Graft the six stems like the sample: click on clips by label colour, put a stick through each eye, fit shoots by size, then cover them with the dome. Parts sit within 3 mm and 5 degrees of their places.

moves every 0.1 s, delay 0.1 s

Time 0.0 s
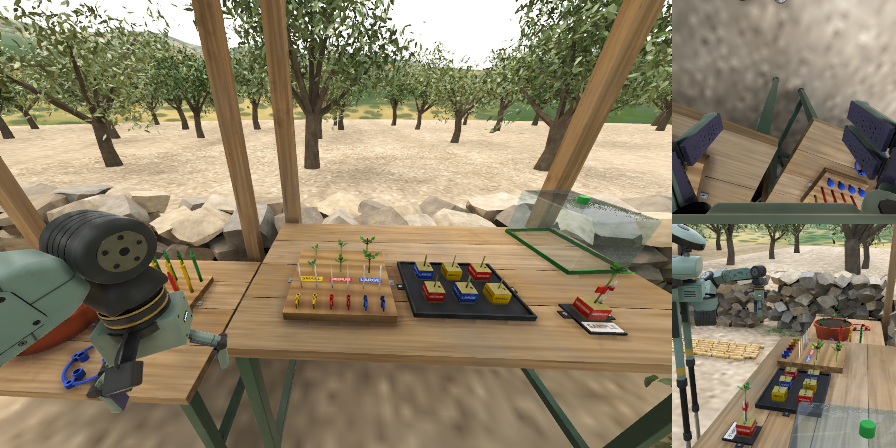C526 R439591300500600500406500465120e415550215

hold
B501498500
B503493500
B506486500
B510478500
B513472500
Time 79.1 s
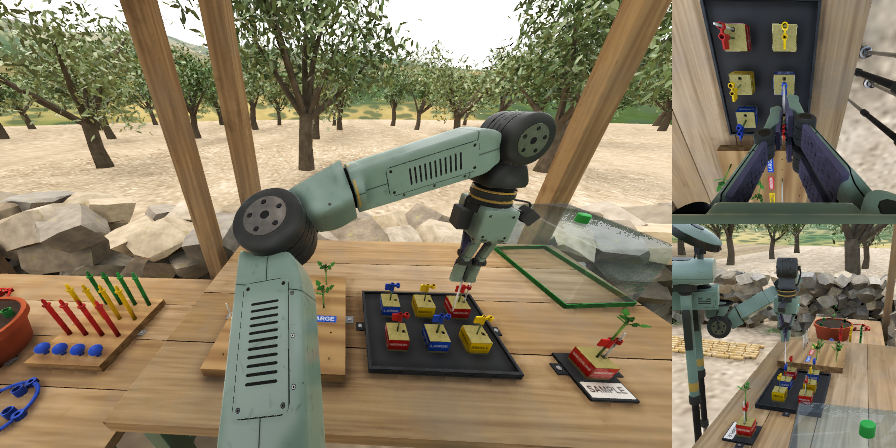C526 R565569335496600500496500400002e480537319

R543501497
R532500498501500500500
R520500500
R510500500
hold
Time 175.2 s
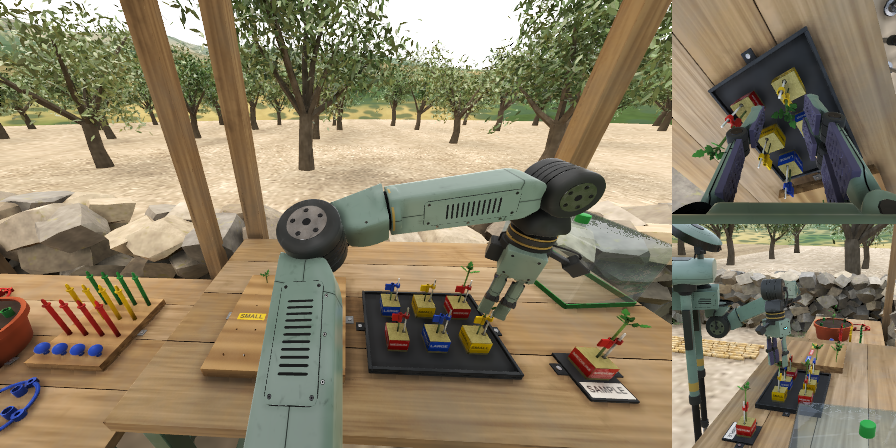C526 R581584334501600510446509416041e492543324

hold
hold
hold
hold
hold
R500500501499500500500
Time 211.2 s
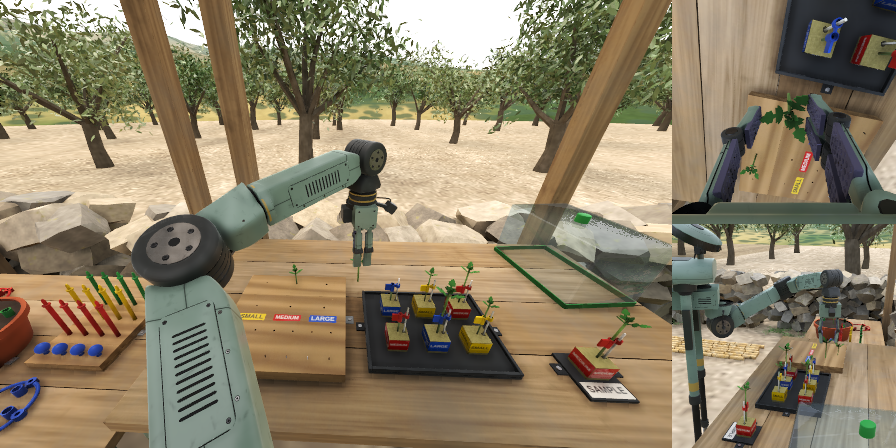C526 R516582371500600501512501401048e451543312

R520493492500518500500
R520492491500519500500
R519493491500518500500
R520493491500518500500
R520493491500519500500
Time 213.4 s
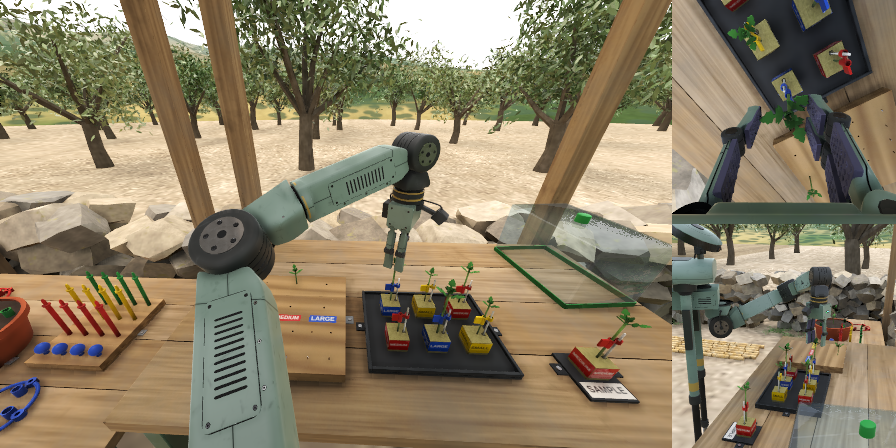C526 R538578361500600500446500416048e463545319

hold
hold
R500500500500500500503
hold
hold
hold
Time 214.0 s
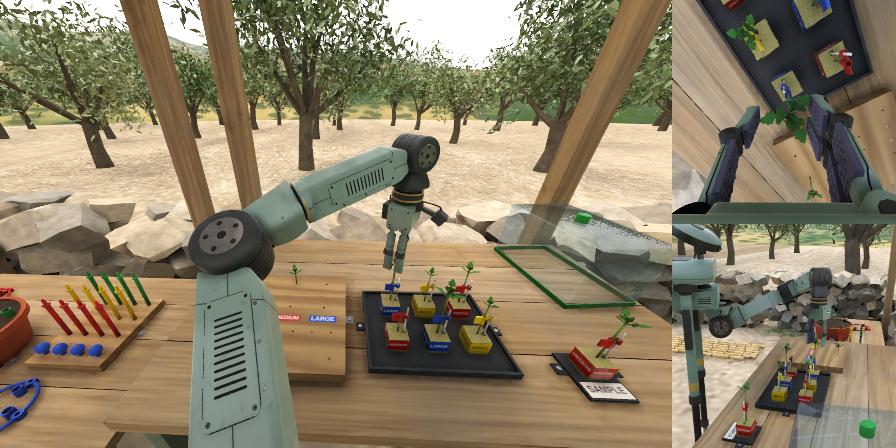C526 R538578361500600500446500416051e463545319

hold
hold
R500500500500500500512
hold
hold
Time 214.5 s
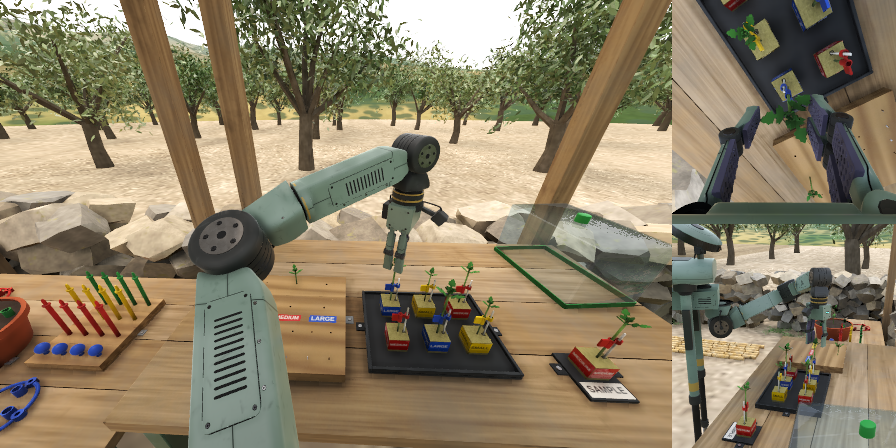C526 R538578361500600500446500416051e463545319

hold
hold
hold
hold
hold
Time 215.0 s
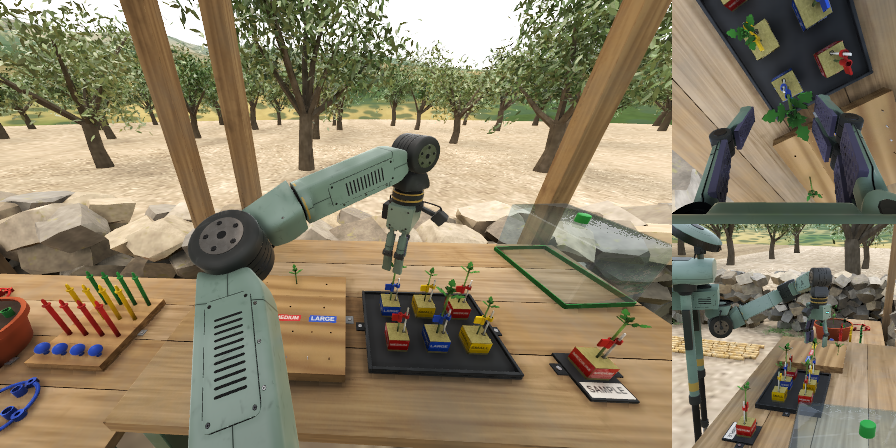C526 R538578361500600500446500416063e463545319

hold
hold
R500500498503500500500
R501499496506500501500
R501498494507500502500
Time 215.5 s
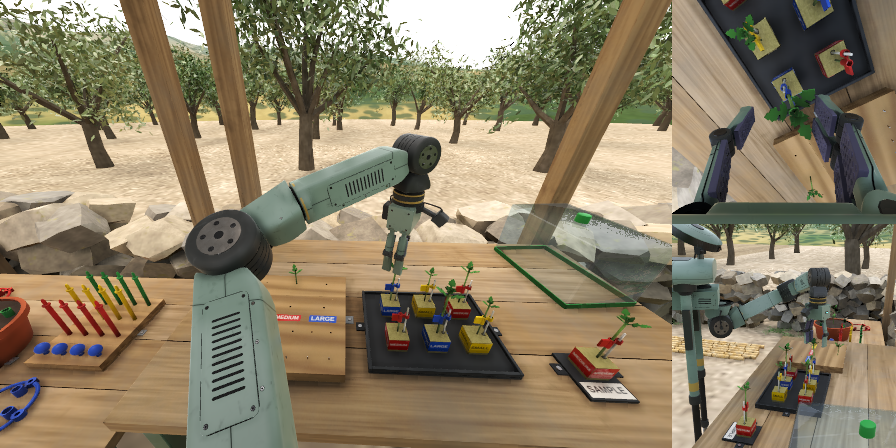C526 R538578361499600503446502416063e463545319

R501498495506500502500
R500499497504500501500
hold
hold
R500501500500500500484
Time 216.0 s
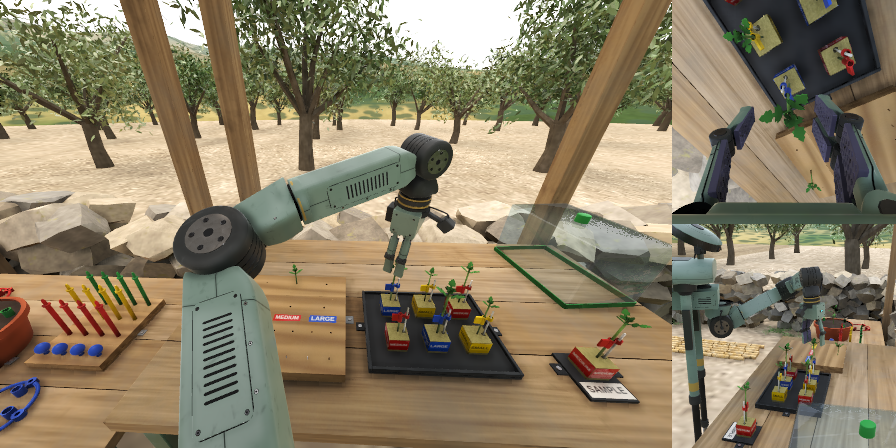C526 R538578359497599511446508416063e461542317

hold
R500500500
hold
hold
hold
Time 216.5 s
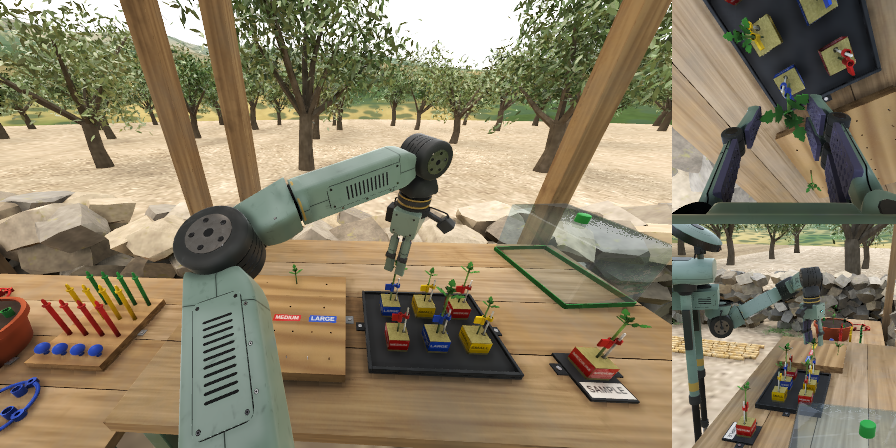C526 R538578359497599511446508416048e461542317

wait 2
R500500501499500500500
R500500502496500499500
R499499504494500499500
R498499506493500499500
R499500506493500498500
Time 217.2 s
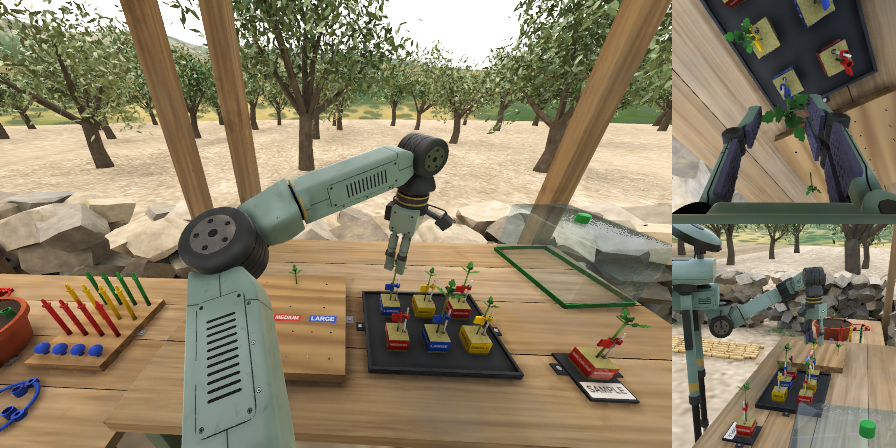C526 R538578360498600506446504416047e462543318

R500501504
R500502501499500500500
hold
R500502500500500500503
R499501500
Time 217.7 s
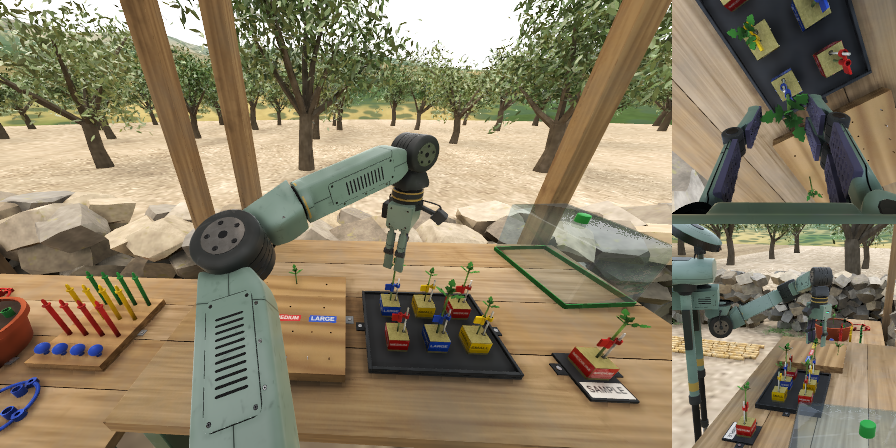C526 R538578362500600499446499416048e464545319

hold
hold
hold
hold
R500500500500500500513
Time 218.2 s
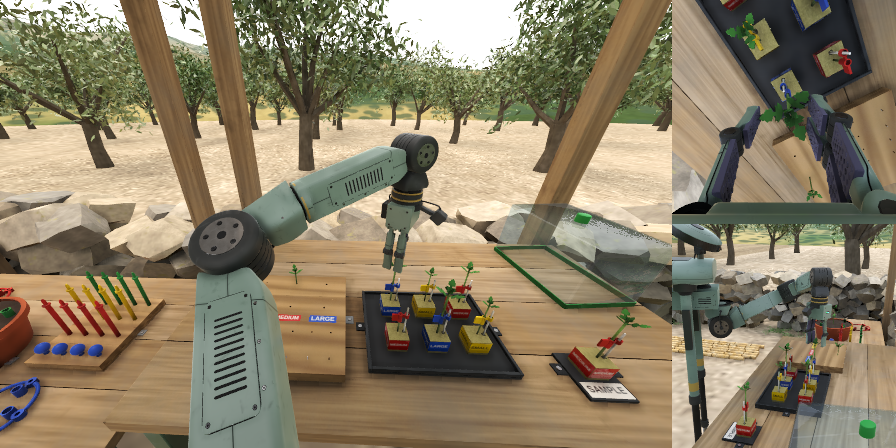C526 R538578361500600499446499416051e463545319

hold
hold
hold
hold
hold
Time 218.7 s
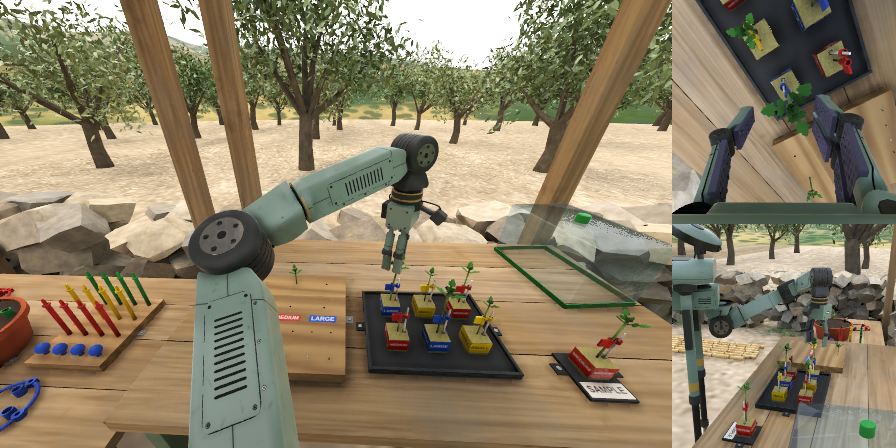C526 R538578361500600499446499416064e463545319

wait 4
R502500498503500502500
R503500497505500504500
R504499496505500505500
R504499496505500505500
hold
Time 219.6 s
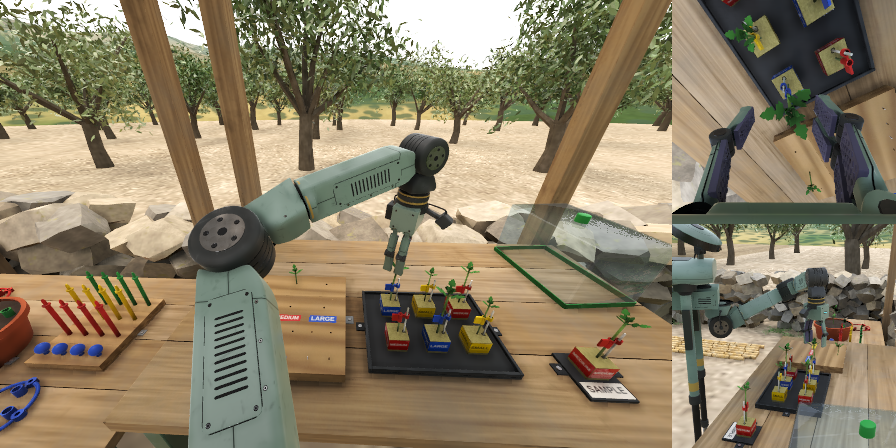C526 R539578360495600505446501416064e464543318

hold
hold
R500500500500500500484
hold
hold
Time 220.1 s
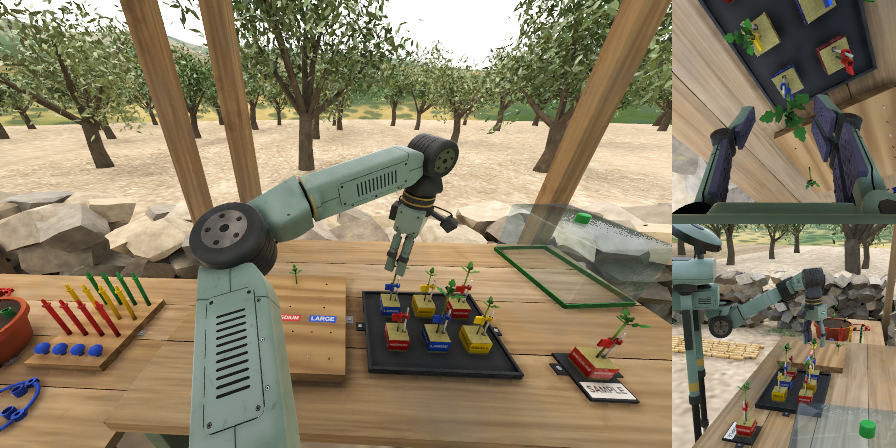C526 R539578360493599507446502416059e465542318

hold
hold
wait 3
R499499501499500499500
R498498502497500497500
R497499504495500496500
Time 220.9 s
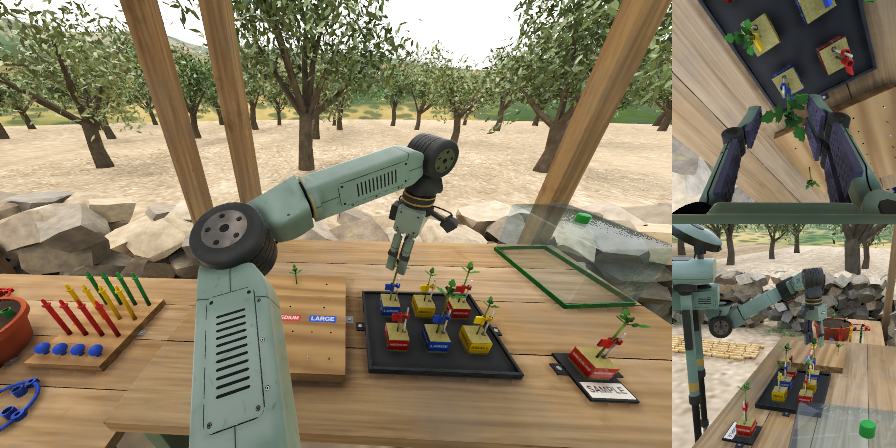C526 R539578360493600507446502416048e465542318

R496500505494500495500
R497501503496500496500
R498502501
R500502500499500500500
hold
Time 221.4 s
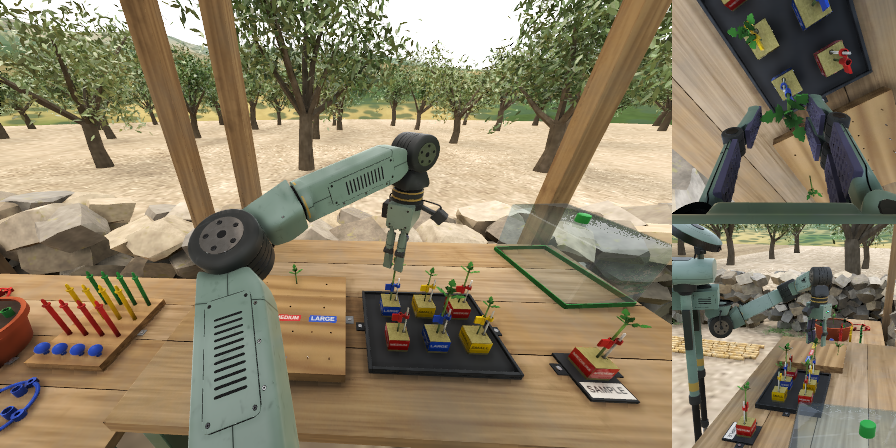C526 R538578361500600500446500416048e463545319

R500501500500500500503
hold
hold
hold
hold
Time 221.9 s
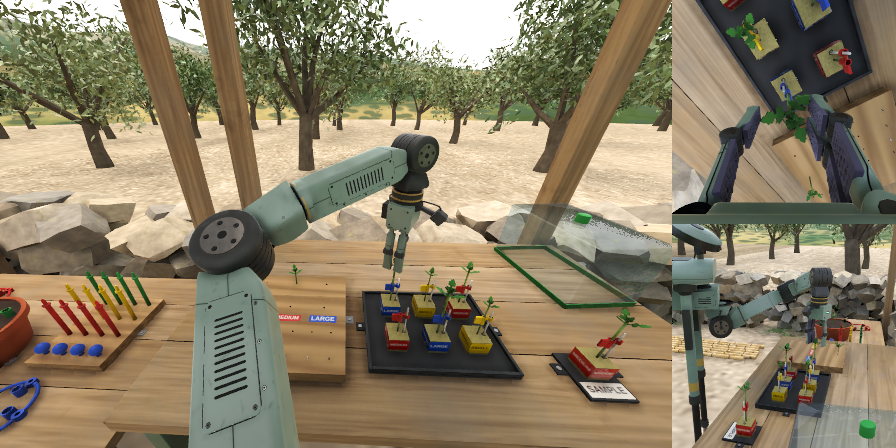C526 R538578361500600499446499416051e463545319

hold
R500500500500500500513
hold
hold
hold
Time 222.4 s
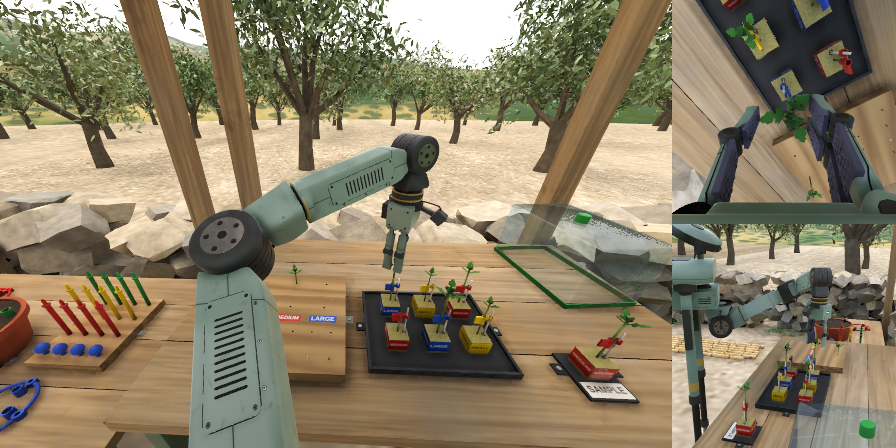C526 R538578361500600499446499416055e463545319

hold
hold
hold
hold
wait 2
R503500503497500504500
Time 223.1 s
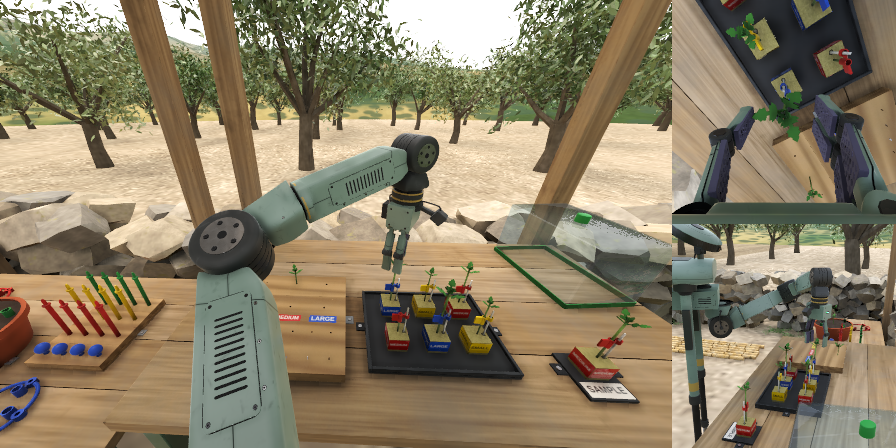C526 R538578361500600499446499416064e463545319

R506499505494500508500
R506499503496500506500
hold
R499500500500500500500
R500500500500500500484
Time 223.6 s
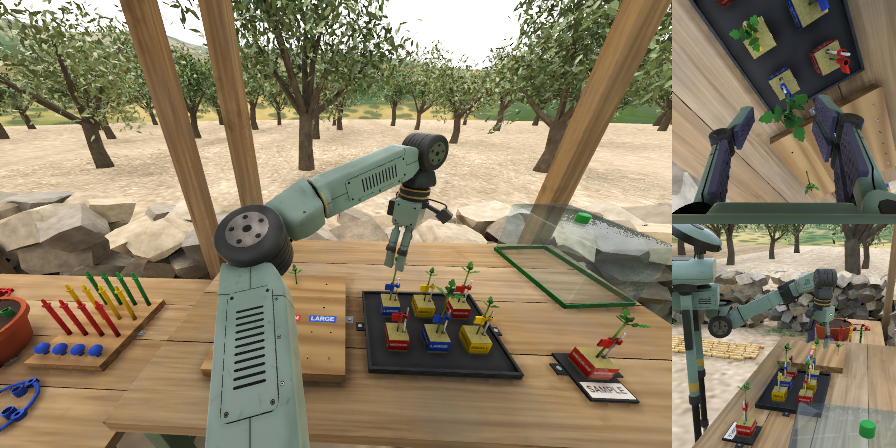C526 R539578363492600494447491416064e471544321

hold
R500500500
hold
hold
hold
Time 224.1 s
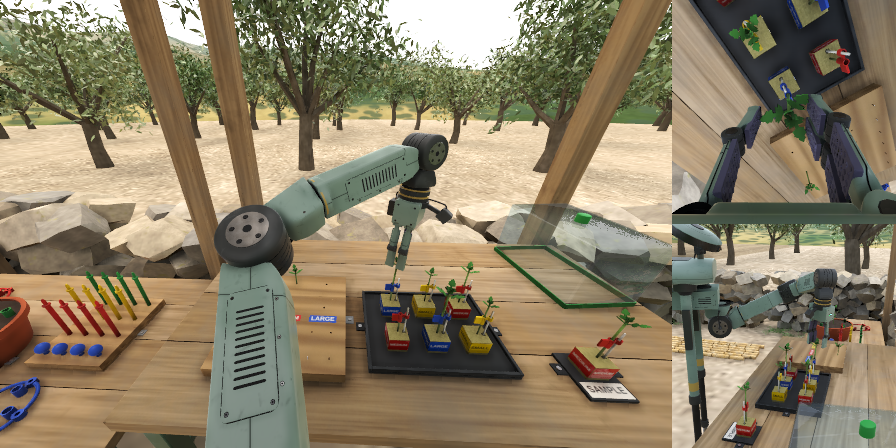C526 R539578363492599494447491416048e471544321

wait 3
R499499499501500498500
R497498497503500496500
R496498497504500495500
R496499497504500495500
R497501498
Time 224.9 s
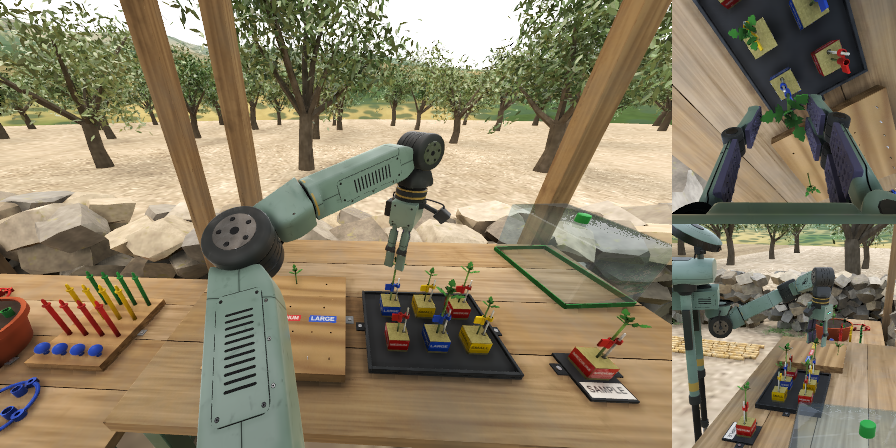C526 R538578362497600498446496416048e466544320

R499503500
hold
R500501500500500500503
hold
hold
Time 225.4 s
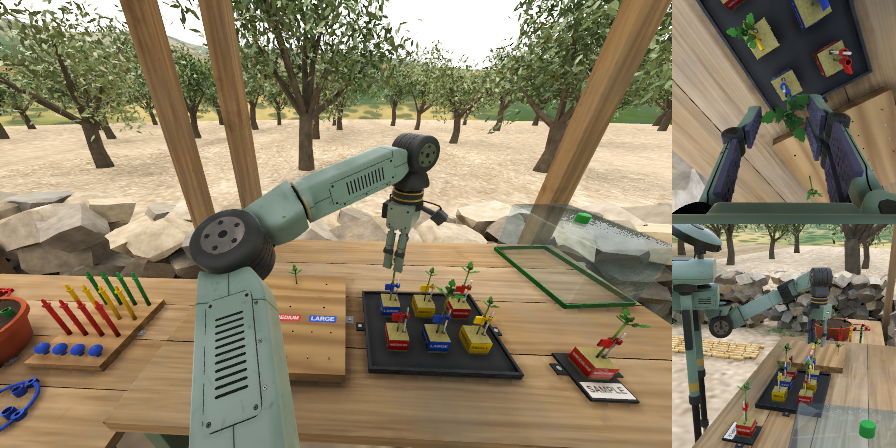C526 R538578362499600500446499416048e463545319

hold
hold
hold
R500500500500500500512
hold
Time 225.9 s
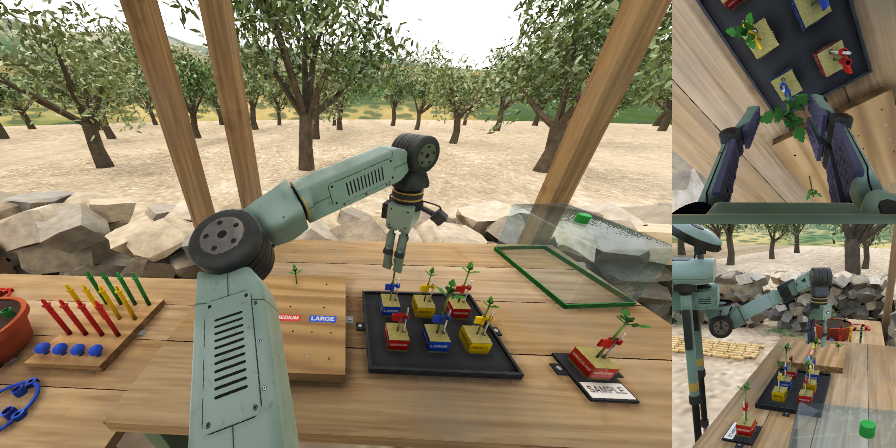C526 R538578361499600500446499416051e463545319

hold
hold
hold
hold
hold
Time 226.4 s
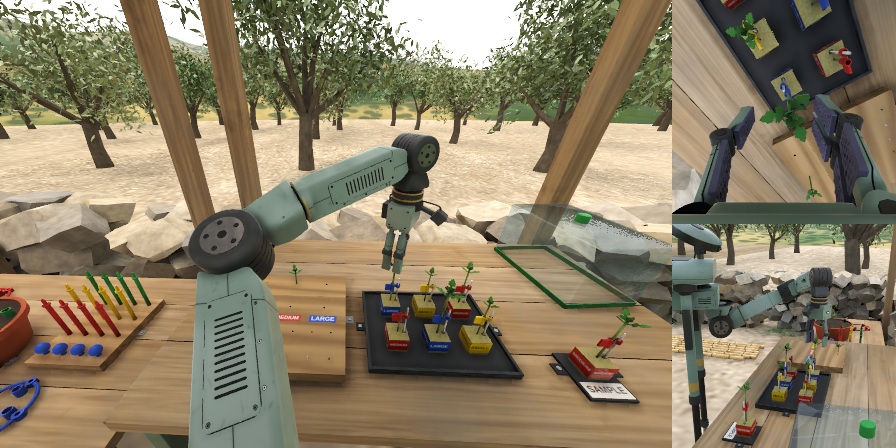C526 R538578361499600500446499416063e463545319

hold
hold
hold
R500491500
R499480500500499500494
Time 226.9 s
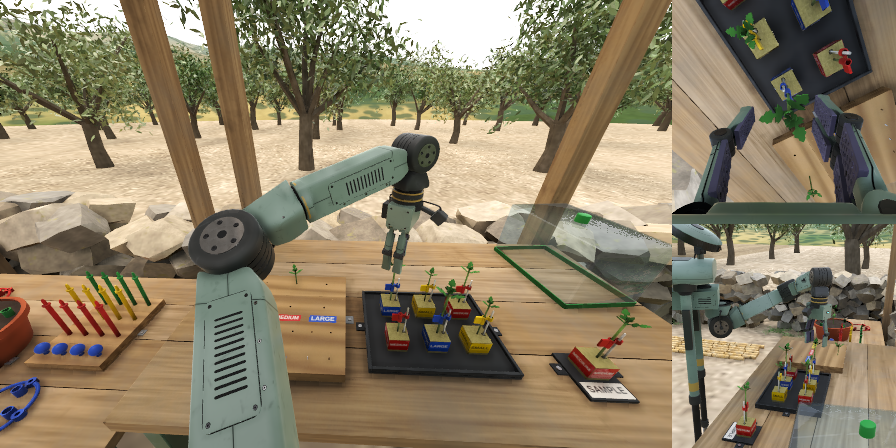C526 R538578361499600500446499416063e463545319

R495470501500495500500
R488467504500491500500
R475479509500488500500
R462497512500486500500
R453512514500484500500
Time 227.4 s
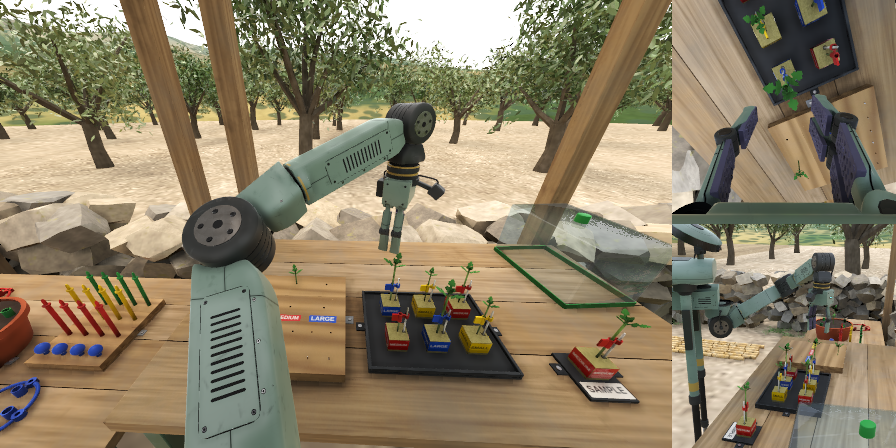C526 R532565363500600499457499410057e464539316

R453520515500484500500
R454523515500484500500
R453525515500483500500e471509487
R453525514500483500500
R454524514500483500500
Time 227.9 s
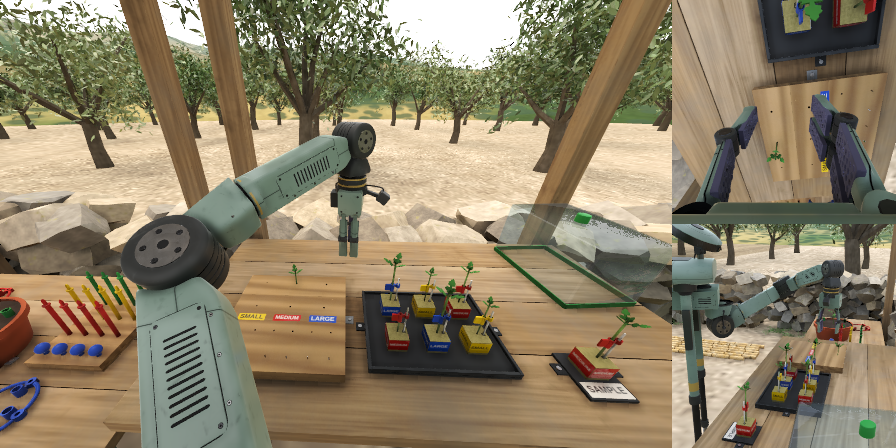C526 R507575371500600499486499401057e448543310

R453525515501483501500
R454525514501484501500
R454524514500484500500
R456523513500485500500
R463519511500487500500
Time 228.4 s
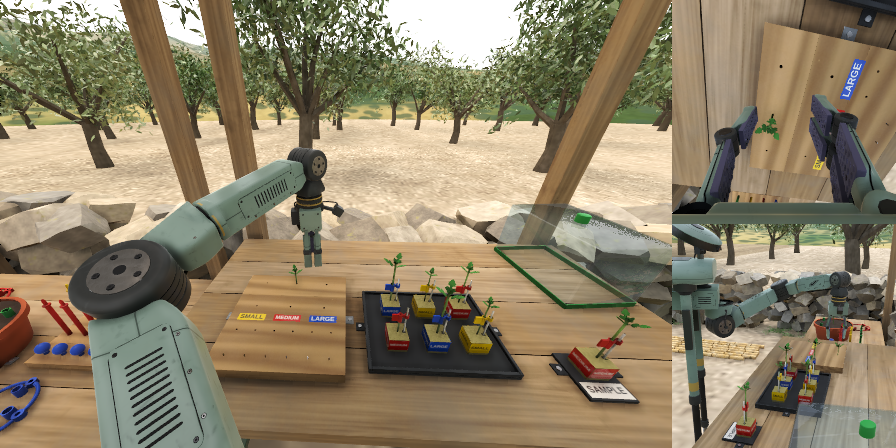C526 R482588379500600500517500401057e436550304

R476512507500491500500
R488506504501495501500
hold
hold
hold
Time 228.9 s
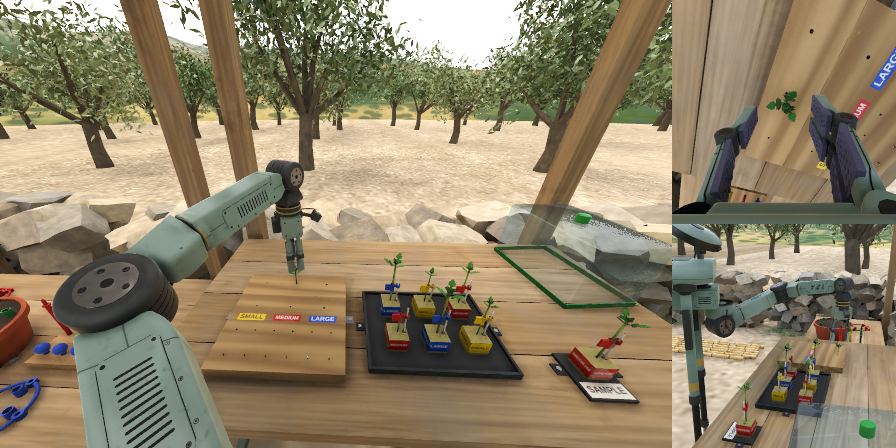C526 R470595383500600500531500405057e433553302

R500500500
hold
R500501500
R500505501
R499510501
R499513501500499500500
R500514500
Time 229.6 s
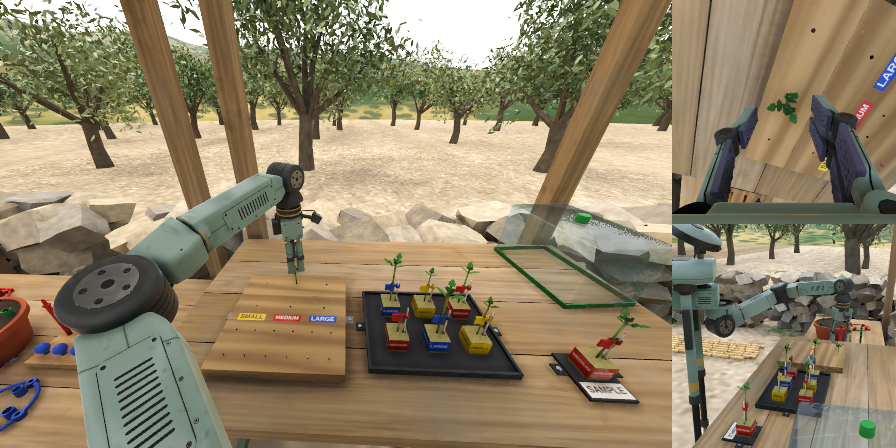C526 R470597383500600500531500405057e432554302

R500512500
R499508500
R500504500
hold
R500500500
